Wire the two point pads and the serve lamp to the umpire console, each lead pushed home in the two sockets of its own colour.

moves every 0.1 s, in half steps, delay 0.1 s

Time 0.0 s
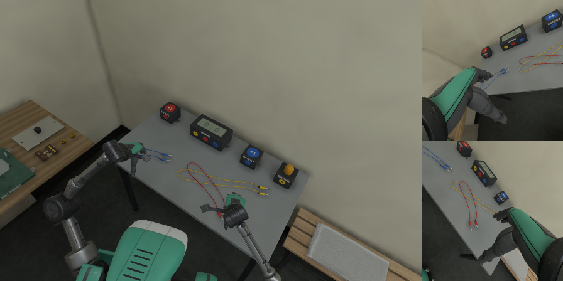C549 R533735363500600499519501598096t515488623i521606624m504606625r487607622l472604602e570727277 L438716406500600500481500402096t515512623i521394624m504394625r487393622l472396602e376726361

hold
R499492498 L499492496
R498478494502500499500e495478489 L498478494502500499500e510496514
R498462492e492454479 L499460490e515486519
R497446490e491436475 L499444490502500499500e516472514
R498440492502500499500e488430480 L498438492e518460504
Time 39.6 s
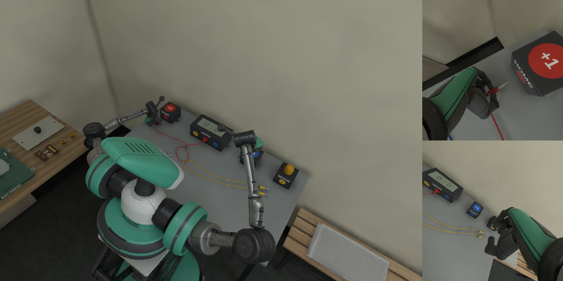C549 R550704415500600499555501583012t517528606i518566608m506544574r490540566l479539560e543684314 L435796539542591503578466447001t518465606i518441607m506455562r490456556l478458551e370745468

L504500510499506501500
L506500511
L506500511500506500500
L503498511
L504498510500504500500
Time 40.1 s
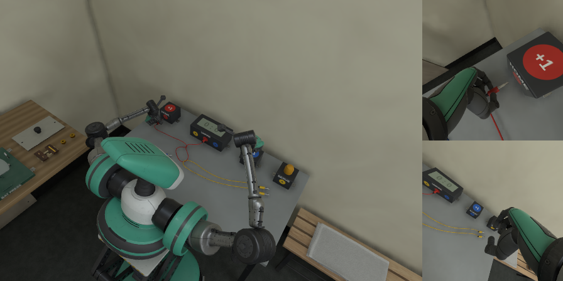C549 R550704415500600499555501583012t517528606i518566608m506544574r490540566l479539560e543684314 L436796542541591500575466444001t518465606i518441607m506455562r490456556l478458551e373745469

L506498511
L506500511499502501500
L506500511499502501500
L506500508500502500500
L506500508
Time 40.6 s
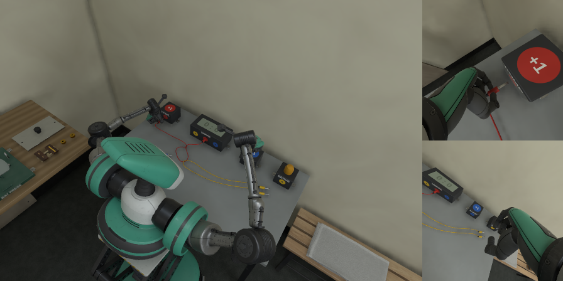C549 R550704415500600499555501583012t517528606i518566608m506544574r490540566l479539560e543684314 L437796544541591498574466443001t518465606i518441607m506455562r490456556l478458551e376745470

L506500508
L507498510
L507498510
L507498510
L507500510
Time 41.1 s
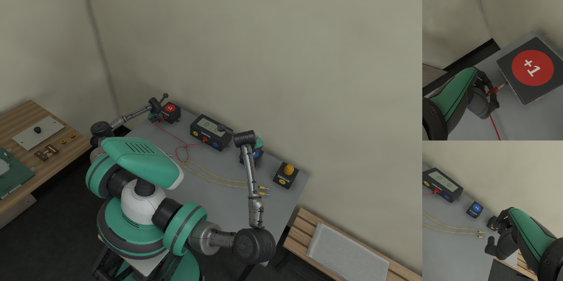C549 R550704415500600499555501583012t517528606i518566608m506544574r490540566l479539560e543684314 L439796547541591498574466443001t518465606i518442607m506455562r490456556l478458551e379746471

L507500510
L507498510
L504498510
L506498511
L509500511t501490495i503511493
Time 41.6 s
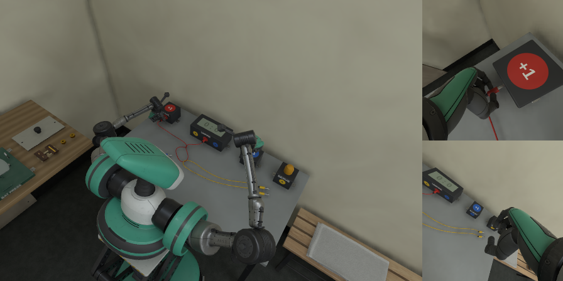C549 R550704415500600499555500583012t517528606i518566608m506544574r490540566l479539560e543684314 L440796549541591498574466443001t517465606i518441607m506455562r490456556l478458551e382746472

L510500513t502488494i503513492
L510500513t502485492i502515490
L511498511t503483491i502517488
L509498511t504481489i504518487
L511498514t505480488i504519486e517492506
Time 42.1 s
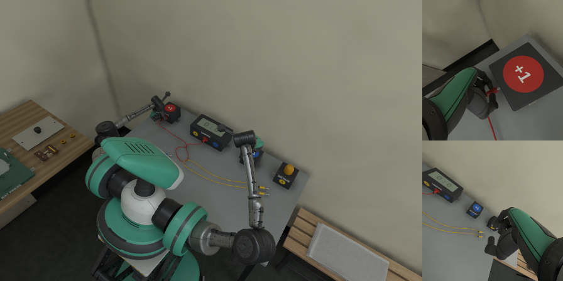C549 R550704414500600499555500583012t517528606i518566608m506544574r490540566l479539560e543684314 L441796551541591498575466443001t515464605i518441607m506455562r490456556l478458551e384746473

L513498516
L513498518
L514498520
L501504504500500500500
L500500500
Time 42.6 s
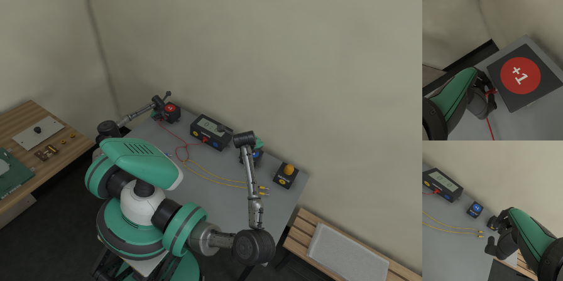C549 R549704414500600499555500583012t517528606i518566608m506544574r490540566l479539560e543684314 L442796552541591499575466443001t514464605i518441607m506455562r490456556l478458551e386746473

L501500501
hold
hold
hold
L503498503t505482489i504518488
L503496500500502500500t503491495i502509495
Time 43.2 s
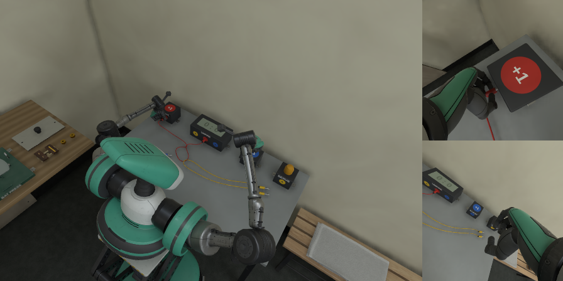C549 R550704415500600499555500583012t517528606i518566608m506544574r490540566l479539560e543684314 L442797552541591499575466443001t514464605i518442607m506455562r490456556l478458551e385746473

L500496497t500501500i500501500
L499498493i500499500
L494500486t500502500i500498500
L486502472500500500500t500502500i500499499
L481500465t503499500i500502499m500501512r500504510l501503509
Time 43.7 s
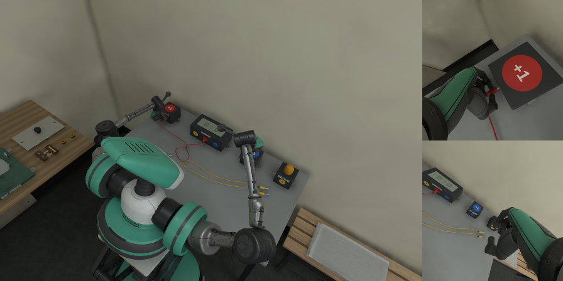C549 R550704415500600499555501583012t517528606i518566608m506544574r490540566l479539560e543684314 L441797549541591498574466442004t514466605i518439608m506455562r490456556l478458551e382746472

L486500475t503496499i500505498m500501510r500503508l501502507
Lt503493498i501507497m500500504r500501504l500501503
L501500501t502493497i501507497m500500497r500500497l500500498
Lt501494498i501507497r500500497l501500498
Lt501498500i501503499m500500497r500500497l501499498
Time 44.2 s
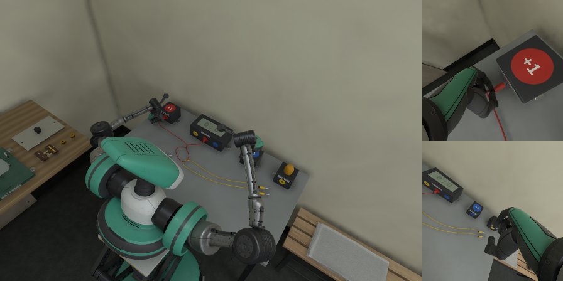C549 R550704415500600499555501583012t517528606i518566608m506544574r490540566l479539560e543684314 L439797546541591498574466443000t518461604i519444606m507457568r490459561l479461555e378746471

Lt501497499i501504499m500500497r500500497l501499498
Lt501495498i501506498m500500497l500500498
Li501505498m500500497r500499497l500500498
Lt501494498i501507497
Lt501491496i501510495m500499498l500499499
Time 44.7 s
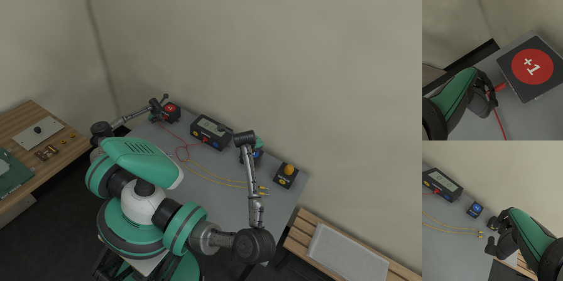C549 R550704415500600499555500583012t517528606i518566608m506544574r490540566l479539560e543684314 L439797546541591499574466443000t518461605i519444607m507456564r490458557l479460552e378746471

L504498504t502484491i503516490m500499500r499499500
L506498508t504479486i505520486m500499500r499499500l500499500
L509496511i505520485l500499499
L510496513t504479485i505521485m500500499r500499499
L514496514
L517496517i505521484
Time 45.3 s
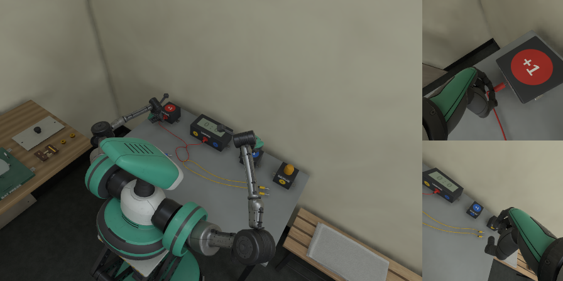C549 R549704414500600499555500583012t517528606i518566608m506544574r490540566l479539560e543684314 L439796546541591498575466443000t516460605i519444608m507455563r490457556l478458551e380746471

L518496518t505478485
L520496517
L517494514
L516496513
L516496513
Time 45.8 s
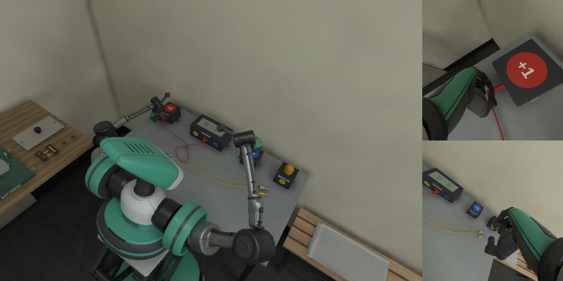C549 R549704415500600499555500583012t517528606i518566608m506544574r490540566l479539560e543684314 L440796549541591498575466443000t516459605i518444608m507455563r490457556l478458551e382746472

L516496513i506523483
L517496514
L518496515
L520496517
L523496520
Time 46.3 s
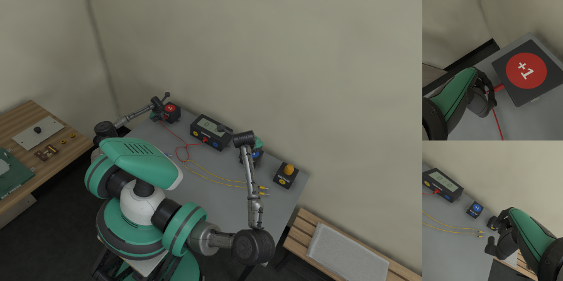C549 R549704414501600499555500583012t517528606i518566608m506544574r490540566l479539560e543684314 L441796549540591498575466443000t515459605i518444608m507455563r490457556l478458551e383746472

L523496523
L504504504500500500500
hold
hold
hold
